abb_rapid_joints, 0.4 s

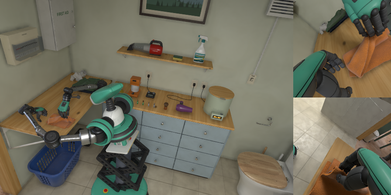R joints 115 27 -83 94 111 -73 -25, 484 42 947, 1 -12 -99, -5 99 -12, 1, tips 15 39 123, 20 57 126, 3 55 125, -12 50 122, -28 52 110. L joints 103 39 -69 65 120 -80 -58, 633 145 955, 3 -18 -98, -11 98 -18, 50, tips 15 -14 124, 21 -79 125, 4 -80 125, -13 -80 122, -28 -82 109. Torso joints 139. Base. Camera -453 1136 2011, 20 -83 -52, -95 -30 10
T_ROB_R: MoveAbsJ [114.5,26.5,-83.2,93.5,111.2,-73.0,-25.1], vmax, fine, tool0;
T_ROB_R: g_MoveTo 1.5;
T_ROB_R: Set_thumb [15.1,39.4,123.4];
T_ROB_R: Set_index [20.3,56.5,125.9];
T_ROB_R: Set_middle [3.5,55.2,124.7];
T_ROB_R: Set_ring [-12.2,50.0,121.6];
T_ROB_R: Set_little [-27.6,51.8,109.5];
T_ROB_L: MoveAbsJ [102.8,39.1,-69.3,64.7,119.6,-80.4,-57.8], vmax, fine, tool0;
T_ROB_L: g_MoveTo 50.2;
T_ROB_L: Set_thumb [15.3,-14.1,124.2];
T_ROB_L: Set_index [21.1,-79.1,125.1];
T_ROB_L: Set_middle [3.8,-79.5,125.1];
T_ROB_L: Set_ring [-12.6,-80.0,121.6];
T_ROB_L: Set_little [-27.6,-82.0,109.1];
Set_torso [139.3];
Set_base [0.0,0.0,0.0];

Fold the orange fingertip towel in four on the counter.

T_ROB_R: MoveAbsJ [115.3,27.4,-80.6,92.1,113.3,-75.1,-26.3], vmax, fine, tool0;
T_ROB_R: g_MoveTo 0.0;
T_ROB_R: Set_thumb [17.3,57.0,116.4];
T_ROB_R: Set_index [19.9,43.7,121.1];
T_ROB_R: Set_middle [4.1,51.9,123.3];
T_ROB_R: Set_ring [-12.2,49.8,121.6];
T_ROB_R: Set_little [-27.6,52.5,109.5];
T_ROB_L: g_MoveTo 50.3;
T_ROB_L: Set_thumb [15.5,-14.5,124.2];
T_ROB_L: Set_index [21.1,-78.6,125.1];
T_ROB_L: Set_middle [3.8,-79.6,125.0];
T_ROB_L: Set_ring [-12.7,-80.7,121.6];
T_ROB_L: Set_little [-27.6,-81.8,109.1];
Set_base [-0.1,0.0,0.0];
